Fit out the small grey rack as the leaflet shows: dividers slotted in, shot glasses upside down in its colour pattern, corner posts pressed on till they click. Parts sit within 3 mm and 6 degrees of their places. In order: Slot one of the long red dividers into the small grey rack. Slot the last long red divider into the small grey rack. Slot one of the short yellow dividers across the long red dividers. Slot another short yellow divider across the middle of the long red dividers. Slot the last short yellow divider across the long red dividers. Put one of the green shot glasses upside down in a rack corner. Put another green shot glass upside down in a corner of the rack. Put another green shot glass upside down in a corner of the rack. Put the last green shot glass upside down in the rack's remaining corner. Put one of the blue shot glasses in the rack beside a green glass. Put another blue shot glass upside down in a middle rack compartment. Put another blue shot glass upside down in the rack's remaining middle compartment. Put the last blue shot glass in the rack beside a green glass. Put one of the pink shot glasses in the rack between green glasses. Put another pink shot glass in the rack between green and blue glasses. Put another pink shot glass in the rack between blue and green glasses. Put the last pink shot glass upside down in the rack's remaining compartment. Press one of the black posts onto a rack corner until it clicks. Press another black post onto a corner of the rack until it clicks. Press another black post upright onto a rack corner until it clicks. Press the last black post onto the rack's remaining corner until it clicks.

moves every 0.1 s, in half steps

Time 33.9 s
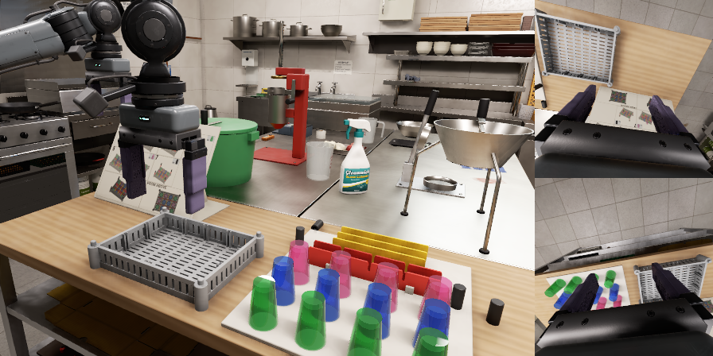C518 R471545370500600500411500545094e479427314 L413532469500600500411500545094e344508419

hold
R500496500 L500496500
R500482500e500482500 L500482500e500482500
R500466500e502466501 L500466500e500464500
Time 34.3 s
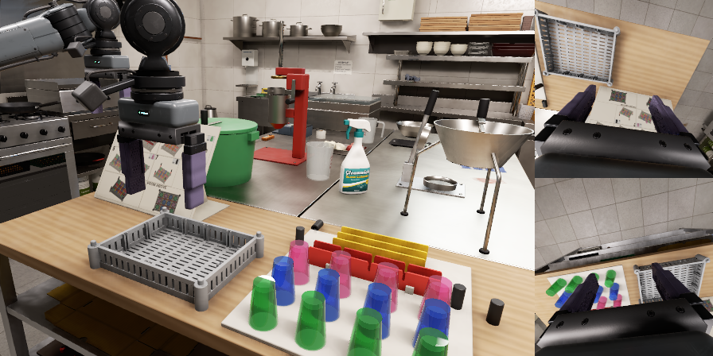C518 R470542370500600500411500545094e479426314 L412529469500600500411500545094e344507419

R502454501e500454500 L502454501e500454500
R500448500e498452496 L500448500e502454501
R498450499e498454496 L500450500e502456501
R500456500e498458499 L500456500e500458500
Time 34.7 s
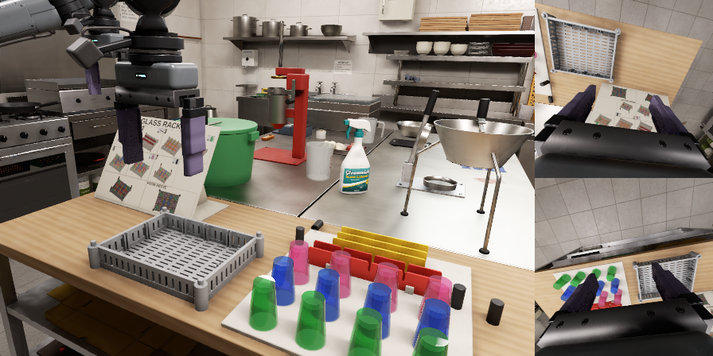C518 R471531370500600500411500545094e478415313 L413518469500600500411500545094e344497419

R500460500e500460500 L500460500e500460500
R500462500e500462500 L500462500e500460500
R500464500e501462503 L500464500e498462499
R500474500e503466507 L500474500e497466498
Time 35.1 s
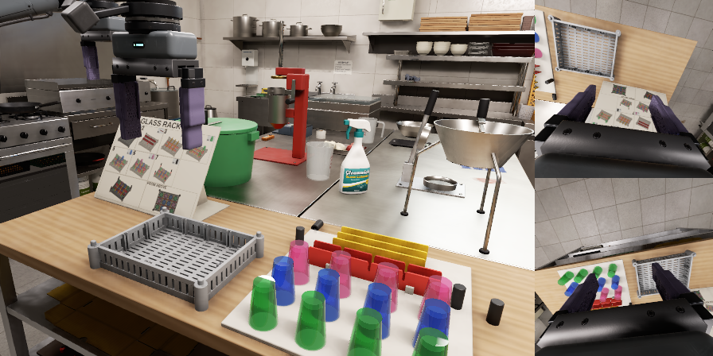C518 R471523370500600500411500545094e478407313 L413510469500600500411500545094e344488419

hold
hold
hold
hold
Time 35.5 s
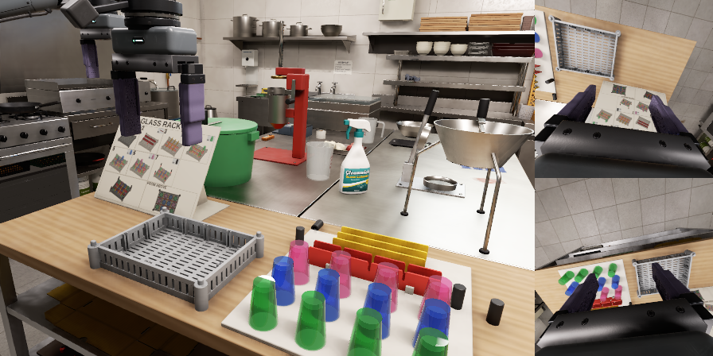C518 R471522370500600500411500545094e479405314 L413509469500600500411500545094e344486419

hold
hold
B505497501
B514492502
B523487503
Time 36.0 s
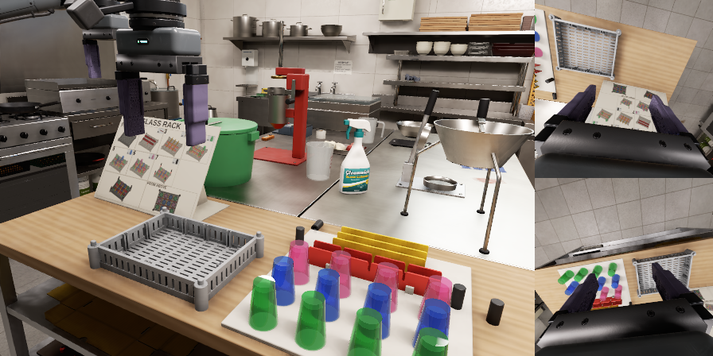C518 R473522372500600500410500545094e481405316 L414510471500600500410500545094e346486421

B531483505
B538478506
B545475507
B550472507
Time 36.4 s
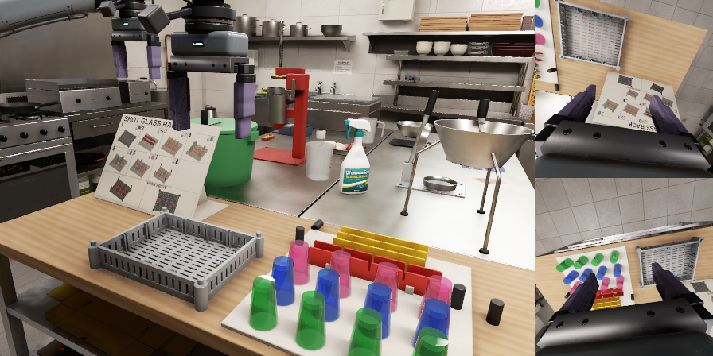C518 R488522385500600500410500543094e497405329 L428509483500600500410500543094e360486431

B554470508
B557468509
B559467509
B558467509
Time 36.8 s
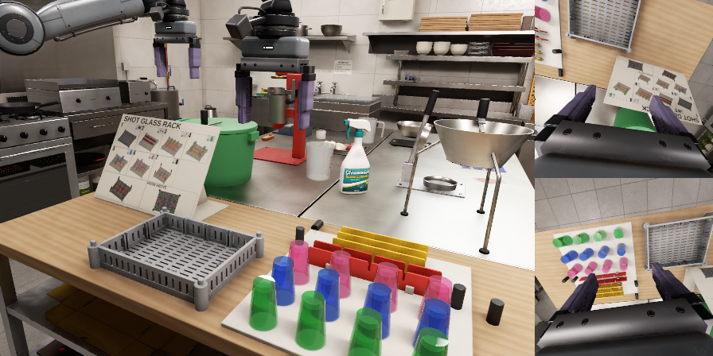C518 R510522405500600500409500541094e521405349 L448509501500600500409500541094e381486448

B557468509
B554470508
B550473507
B544476506
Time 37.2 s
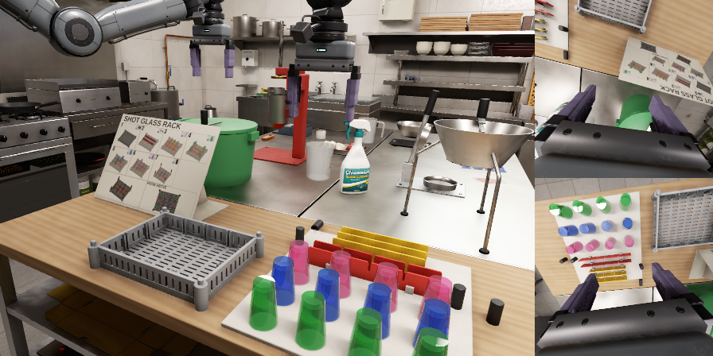C518 R531522425500600500408500538094e543405369 L467509520500600500408500538094e401486464

B537479506
B530483505
B522487504
B513492502
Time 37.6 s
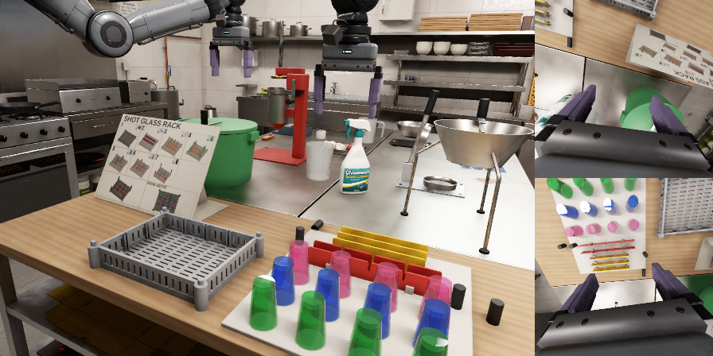C518 R543522437500600500407500537094e556405381 L477509530500600500407500537094e413486474

hold
hold
hold
hold
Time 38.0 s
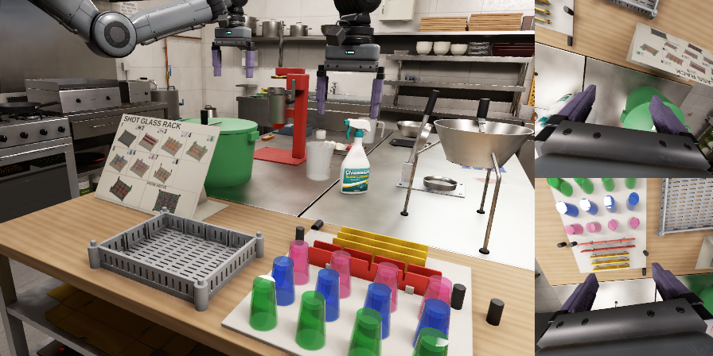C518 R544522437500600500407500537094e557405382 L478509531500600500407500537094e414486475

hold
hold
Re505512489
Re509532482
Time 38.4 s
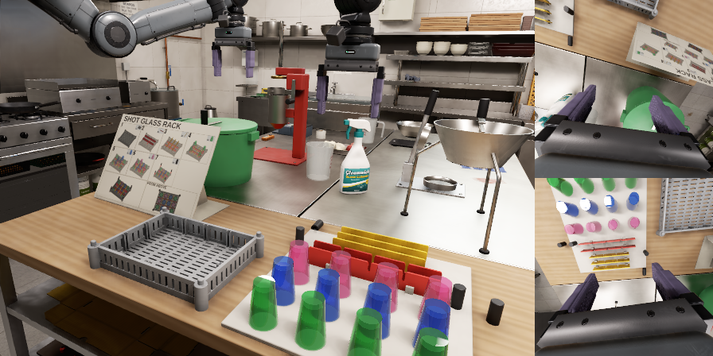C518 R544522437500600500407500537094e557406381 L478509531500600500407500537094e414486475

Re512544474
Re511548476
R501502498500500500460e509546479
R507510493500494500460e506536480 L490502501507500497500
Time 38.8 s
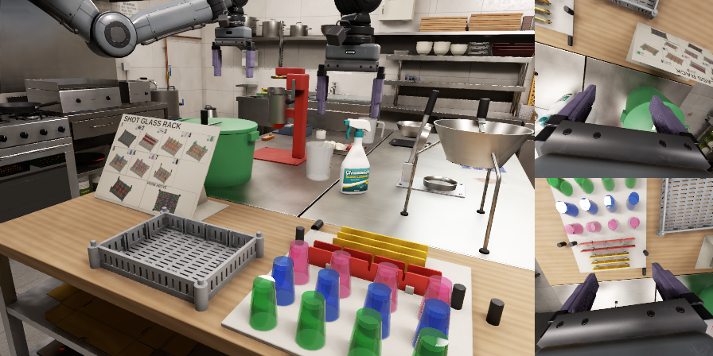C518 R544522437500600500407500537094e560416376 L478509531500600500407500537094e414486475

R515522484500486500460e503528478 L477504502515500495500
R528536473500476500500e501536469 L463506502523500491500
R535546465500468500460e500538464 L452506504530500486500
R538550460500464500460e498536460 L446508503535500487500
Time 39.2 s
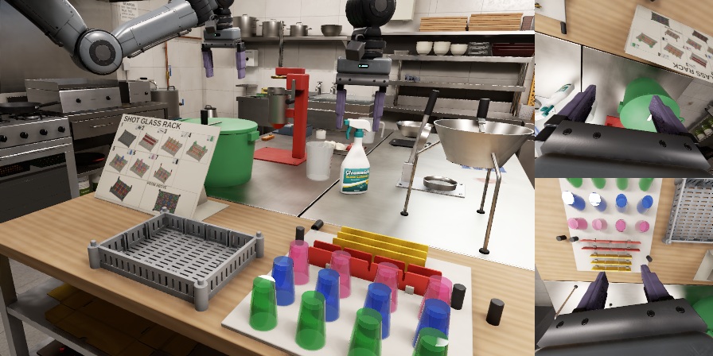C518 R550529432499600500402499520054e560423369 L470510532507598517407500537094e403497472

R540552461499464497470e496550462 L446508503535500487500
R536552466499464497500e495542471 L446508503535500487500
R531554470500464500500e497524483 L443506503535500487500
R530552477500464500500e499526487 L443506503535500487500
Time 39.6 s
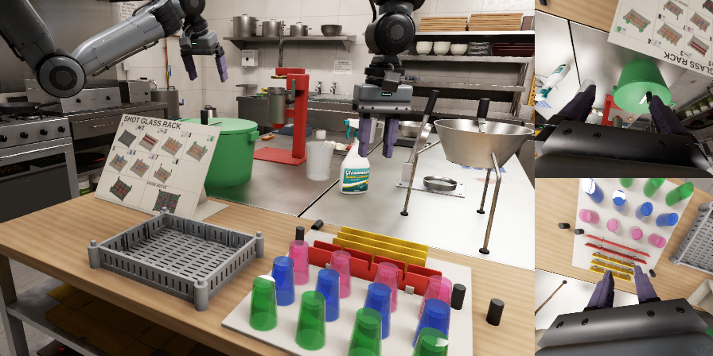C518 R557541424500600500400500493030e559431363 L458512532517589543407500537094e381508468

R526552479500464500500e494546480 L443504503535500487500
R521552483501464498500e490568472 L440504501535500487500
R518552488501464498500e484578473 L438504500533500486500
R516554487498464499500e485570483 L427508498527500489500
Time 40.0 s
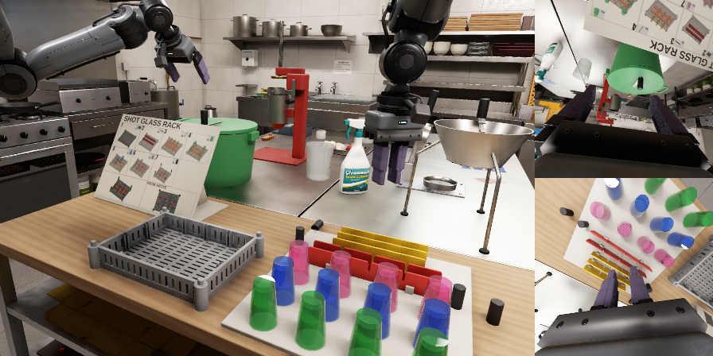C518 R562553420499600500406499466024e557445358 L445513532525572564407500537094e351507473

R517552497500462500500 L418508497521500490500
R514552497500462500500 L408512494513500494500
R508554498501464498500 L397516492
R509552501499464497500 L395518488
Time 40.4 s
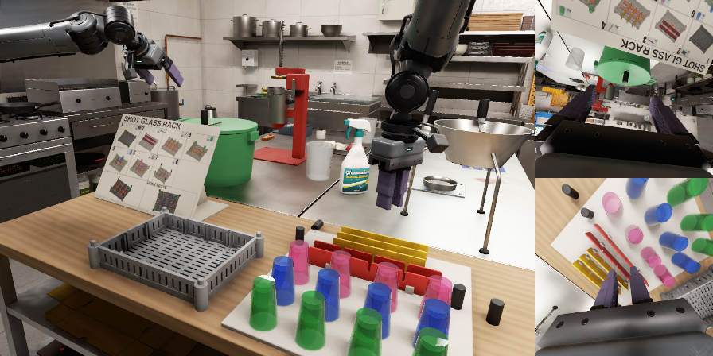C518 R565564420499600500419500441024e554457357 L425515532528564572407500537094e322496472

R507552504498464499500 L393518487
R503552509500464500500 L390516492
R501552510501464498500 L392518493
R499548509501466498500 L397518492
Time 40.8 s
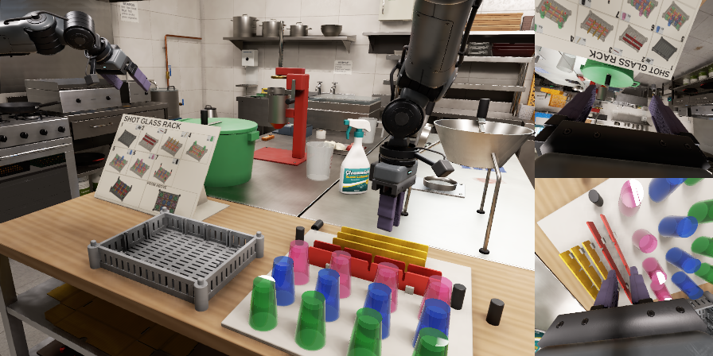C518 R566576421500600500438500421024e551468360 L402519529528564571407500537094e305493450

R497544512500468500500 L405514492e424430452
R499534509500476500500 L428510493
R501522506501486498500 L454506496
R502510504501492498500 L477502499500500500500
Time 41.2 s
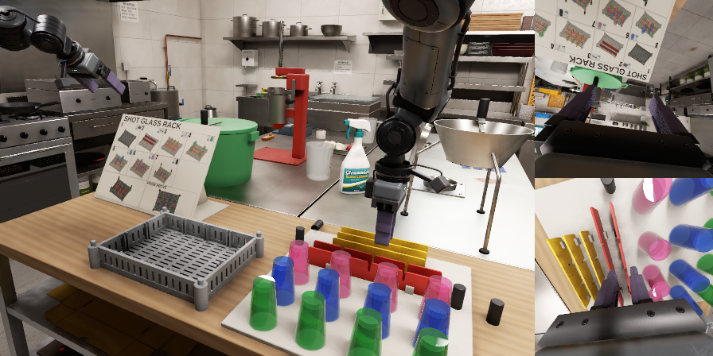C518 R566584423500600500454500411024e549473363 L385521528528564571407500537094e292480443

L491502499
R500500500
hold
hold
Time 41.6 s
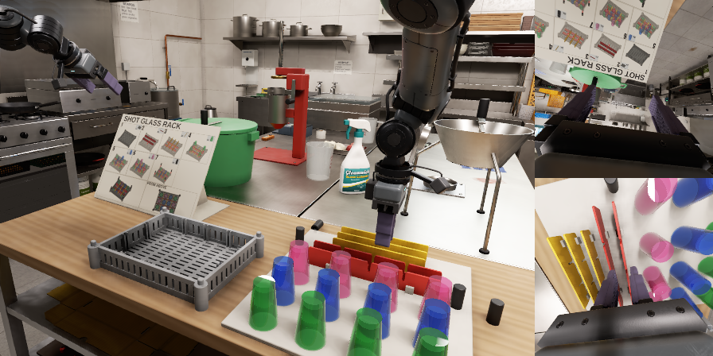C518 R566584423500600500455500411024e549474363 L384521528528564571407500537094e292479442

hold
hold
R491516503
R481534507
R475548510
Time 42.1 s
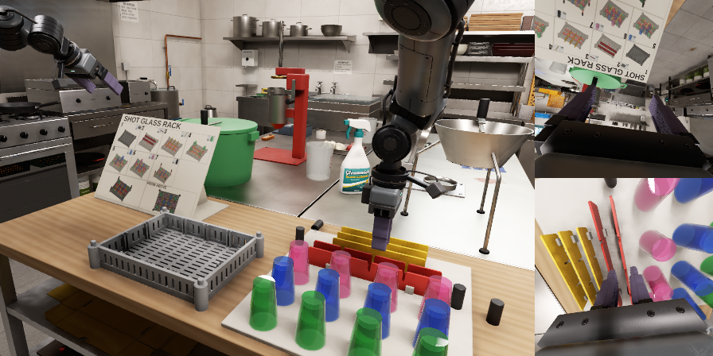C518 R564588424500600500455500411024e548477364 L384521528528564571407500537094e292479442

R478552512
R486552507
R493548503498500499500
R500540500
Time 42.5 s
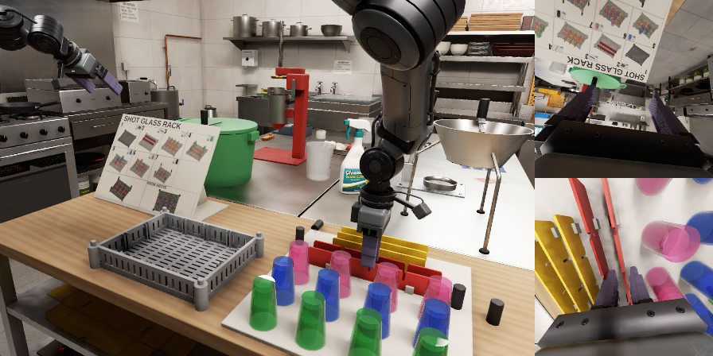C518 R560599425500600500455500411024e544484368 L384521528528564571407500537094e292479442

R500530500
R500514500
hold
R500500500
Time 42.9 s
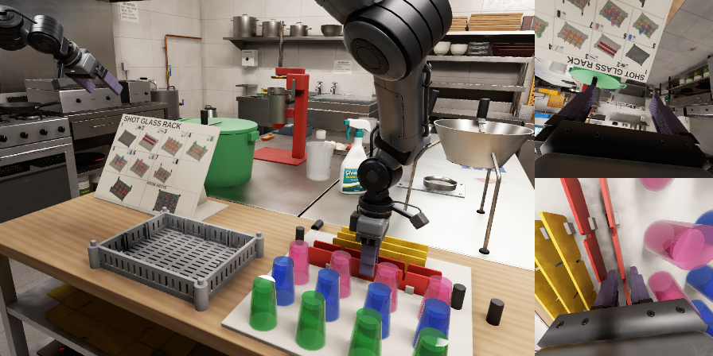C518 R561603425500600499455500411024e542487370 L384521528528564571407500537094e292479442

R500500500500500500476
hold
R500500500
hold
hold
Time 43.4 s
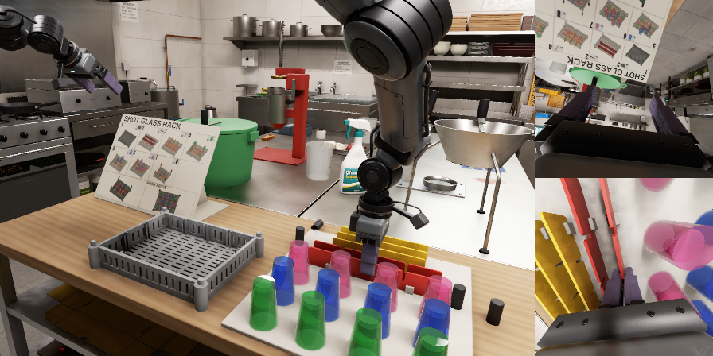C518 R561603425500600499455500411004e542487370 L384521528528564571407500537094e292479442

hold
hold
hold
R500488500
R500466500
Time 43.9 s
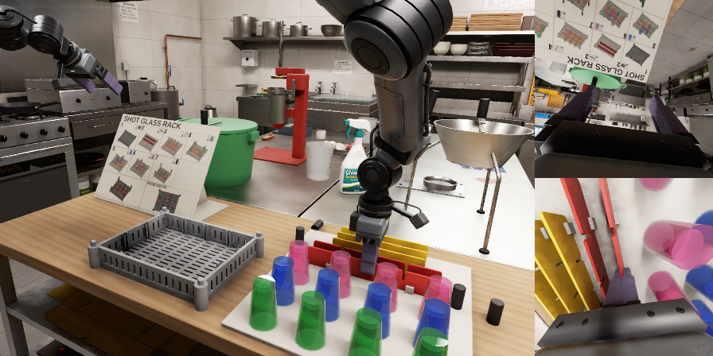C518 R560602425500600499455500411003e543486369 L384521528528564571407500537094e292479442

R500438500
R496414499
R474412502
R443430506
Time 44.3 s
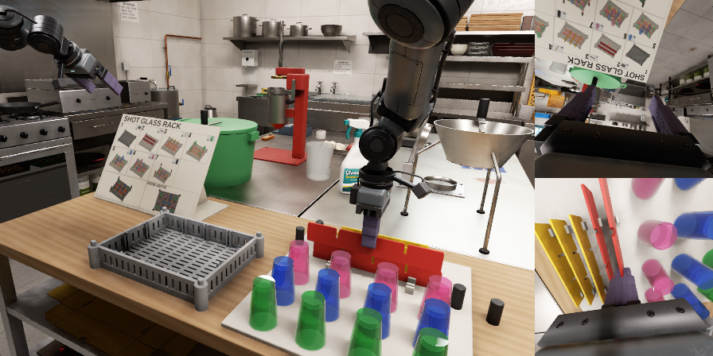C518 R558585426501600500455500411003e548476364 L385521528529564571407500537094e292479442

R416456507
R402480507
R396496508
R395502510
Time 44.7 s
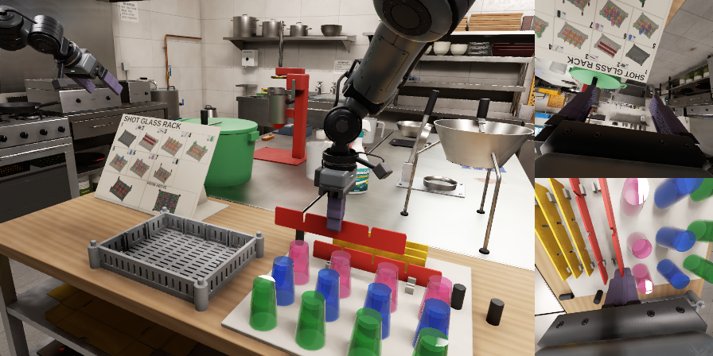C518 R538580427501600499455500411003e547477362 L384521528528564571407500537094e292479442

R395502510
R396500508
R396500508
R395500510
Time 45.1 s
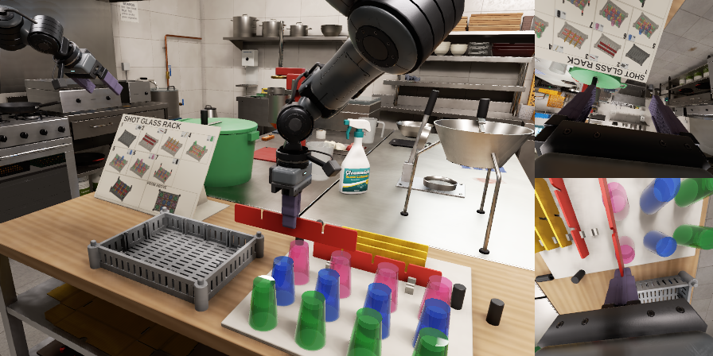C518 R515580429500600499455500411003e541486364 L384521528528564571407500537094e292479442

R395500510
R396500508
R396500508e463544538
R395502510e476532558
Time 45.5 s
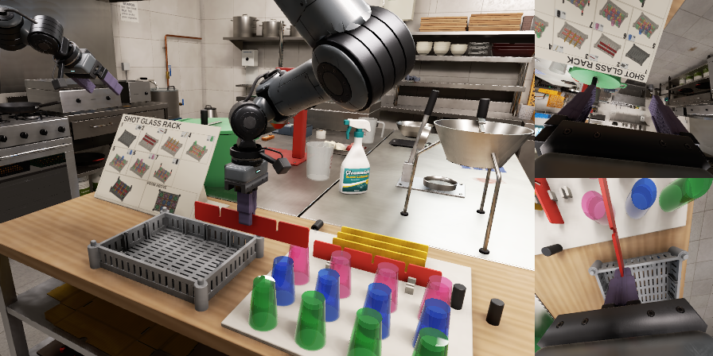C518 R492580431500600499455500411003e532497371 L384521528528564571407500537094e292479442

R397500511e480528573
R398500510e475528582
R396500508e468526589
R396500508e459522595
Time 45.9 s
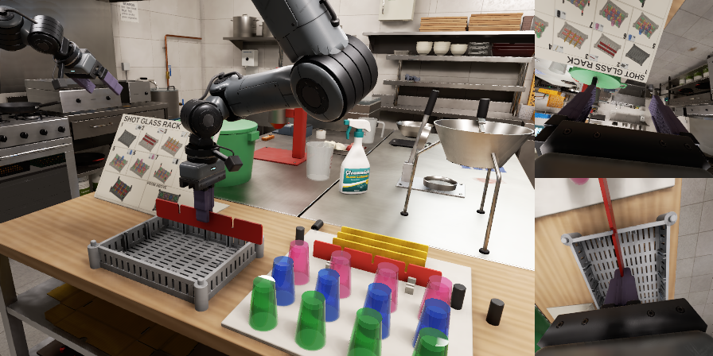C518 R469580434500600500455500411003e527503388 L384521528528564571407500537094e292479442

R406512508e461514592
R422532506e468508575
R450542503e480504545
R477538502e493500514
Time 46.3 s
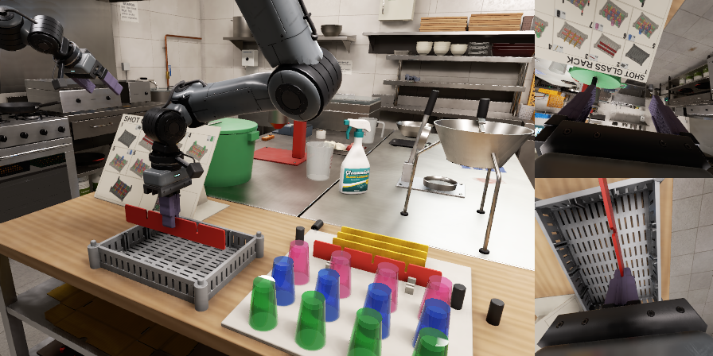C518 R452586435501600499455500411003e519505405 L384521528528564571407500537094e292479442

R496524499e501500498
R498510499
hold
R500500500
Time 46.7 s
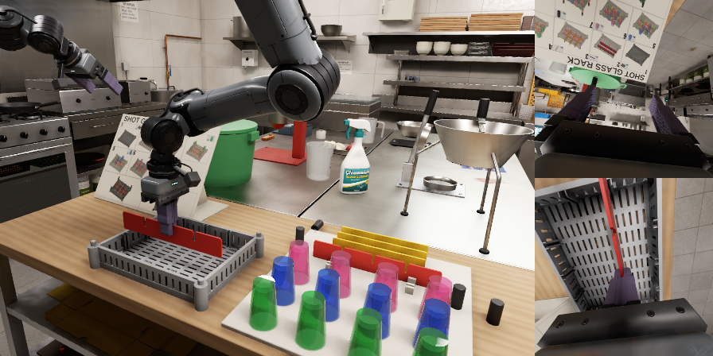C518 R452589435500600499455499411003e519505404 L384521528528564571407500537094e292479442

R502500501
hold
hold
R497508501502500501500
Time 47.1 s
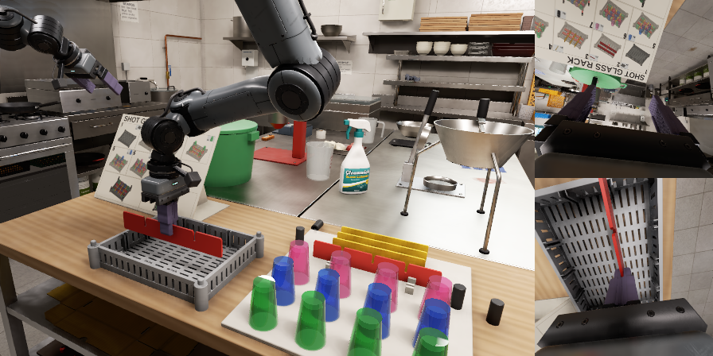C518 R452589436500600499455500411003e519505404 L384521528528564571407500537094e292479442

R496518499
R497522498502500501500
R498522499
R500526500
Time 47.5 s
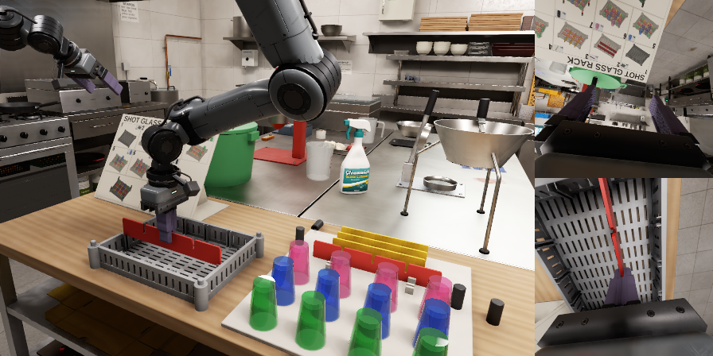C518 R451594435500600500455500411003e520505404 L384521528528564571407500537094e292479442

R502530501
R500534500
R500536500
R499530502
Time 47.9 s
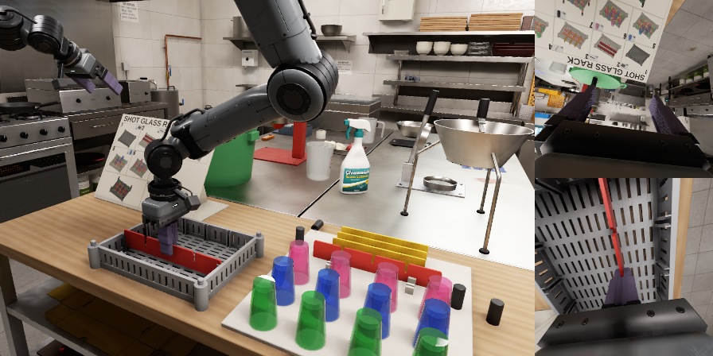C518 R451602435500600500455500411003e519506404 L384521528528564571407500537094e292479442

R499520502
R500510500
hold
R500502500502500501500
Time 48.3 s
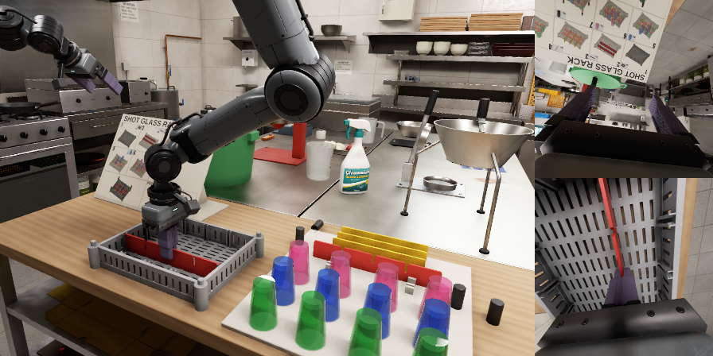C518 R451604435500600500455500411003e518506405 L384521528528564571407500537094e292479442

hold
hold
R502502501502500501517
hold
hold
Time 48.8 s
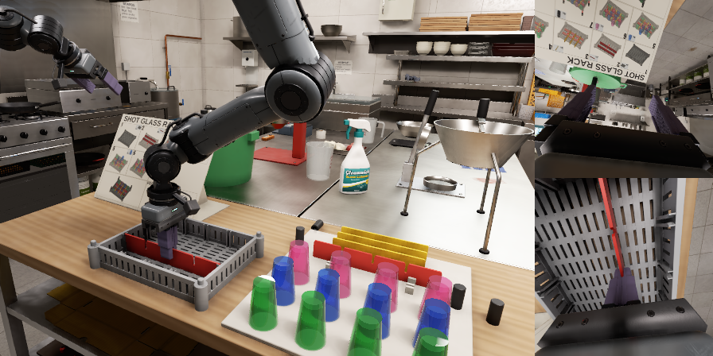C518 R451604435501600501455501411003e518506405 L384521528528564571407500537094e292479442

hold
hold
hold
R498496499
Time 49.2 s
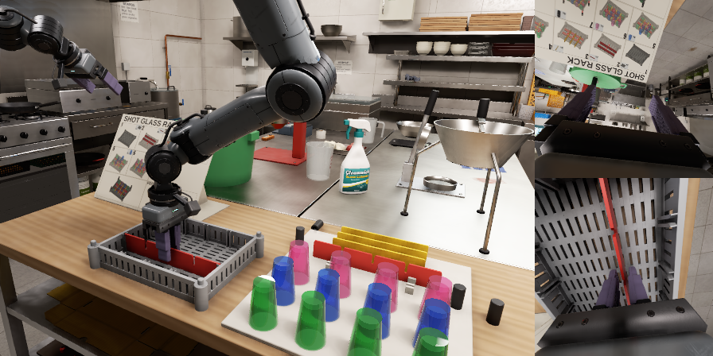C518 R451604436500600501455501411020e518506405 L384521528528564571407500537094e292479442

R498476499499500502500
R501452498
R507426500e512494493
R520414499500500500504e515492495
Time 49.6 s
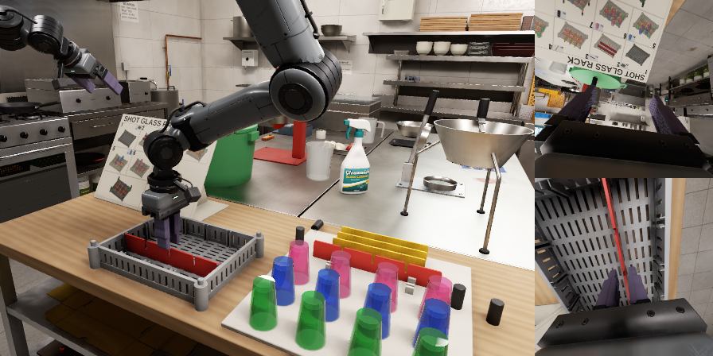C518 R452594435499600501455500411020e520505403 L384521528528564571407500537094e292479442

R553432499e538480486
R585462498e560464475
R603484496e571450465
R605496497
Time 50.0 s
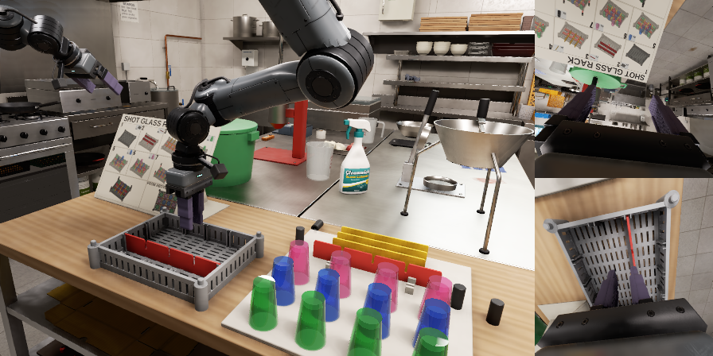C518 R468584435499600501455501411024e532498398 L384521528528564571407500537094e292479442

R606500495
R606500495
R605498497
R605500497
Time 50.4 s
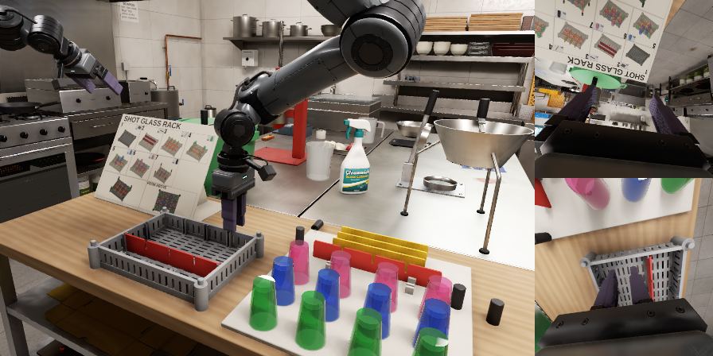C518 R491584434499600501455500411024e545485388 L384521528529564571407500537094e292479442

R605500497
R606500498
R606500498
R605500497
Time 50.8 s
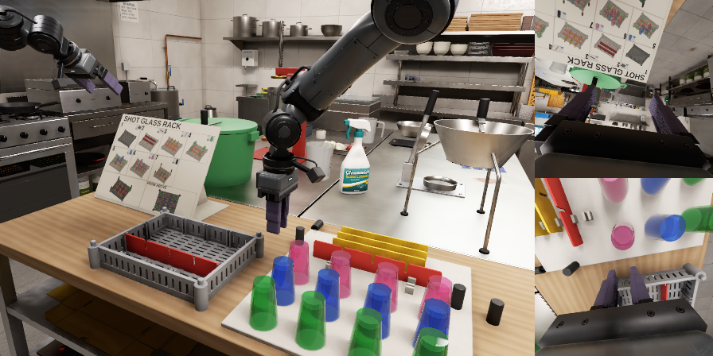C518 R514584433499600501455500411024e552474380 L384521528528564571407500537094e292479442

R604500494
R605500497
R605500497
R605500497
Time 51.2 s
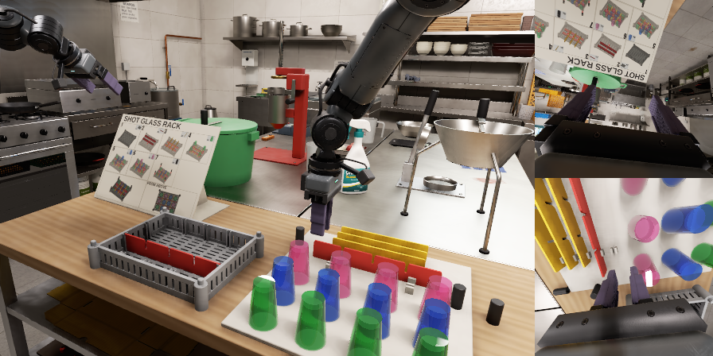C518 R537584432499600501455500411024e555467376 L384521528528564571407500537094e292479442

R606500495499500497500
R603498496
R598498497e506486509
R586500497
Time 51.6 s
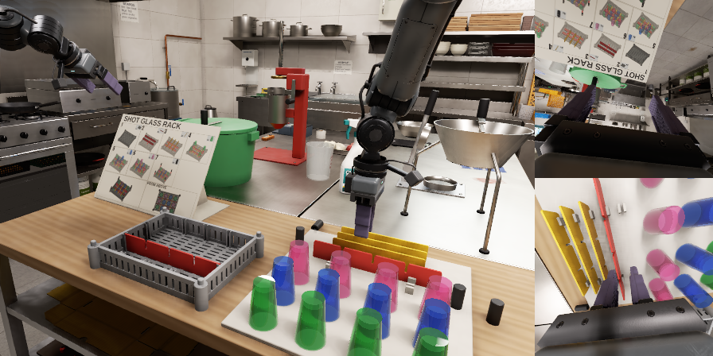C518 R560584431500600500455500411024e556464376 L384521528528564571407500537094e292479442

R563500498
R540500498
R520500499
hold
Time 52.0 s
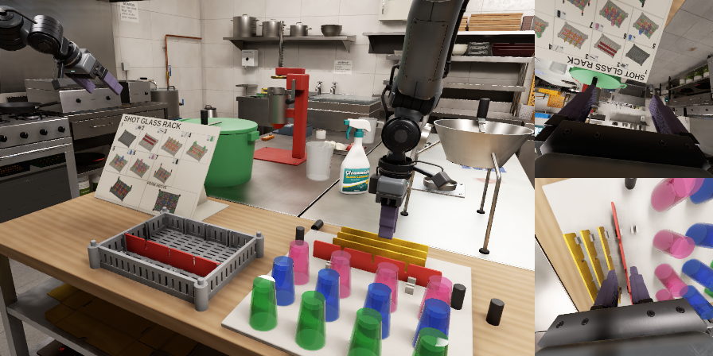C518 R570584431500600501455501411024e557463377 L384521528528564571407500537094e292479442

R500500500
hold
hold
R492516504
R482534510
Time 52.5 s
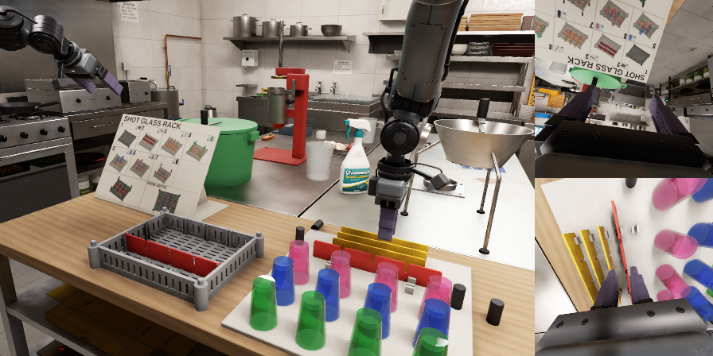C518 R569586431500600501455501411024e556464378 L384521528528564571407500537094e292479442

R475548512499502502500
R478554512
R486554507
R492550502
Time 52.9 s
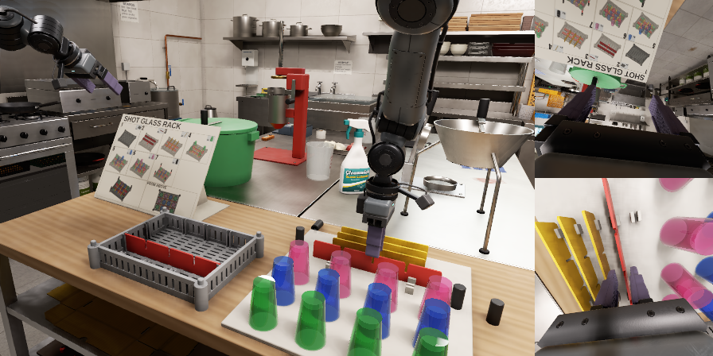C518 R565598433500600500454500411024e553473383 L384521528528564571407500537094e292479442

R497540501
R500530500
R500516500
R501504498
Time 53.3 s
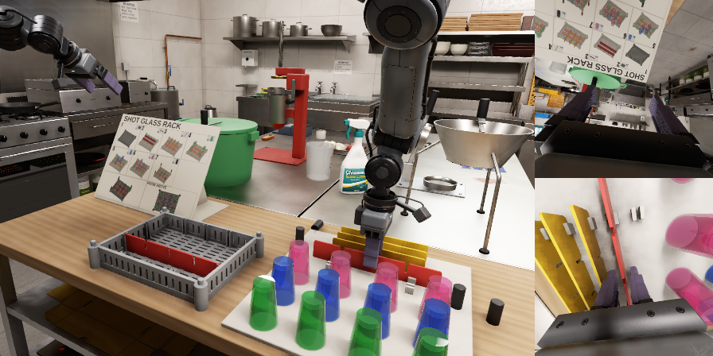C518 R565603433500600500454500411024e550477386 L384521528528564571407500537094e292479442

hold
R500500500500500500476
hold
hold
hold
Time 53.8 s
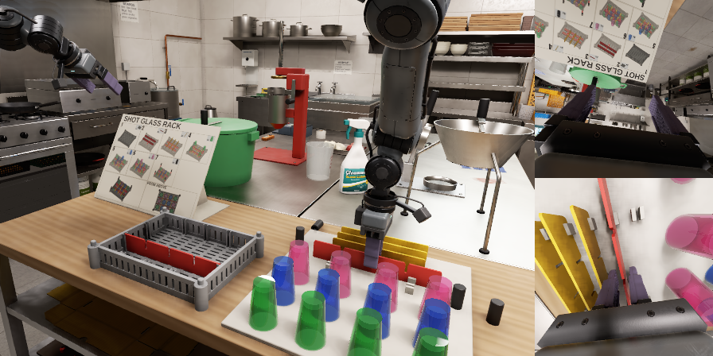C518 R565603433500600500454500411014e550477386 L384521528528564571407500537094e292479442

hold
hold
R502496501
R502476501
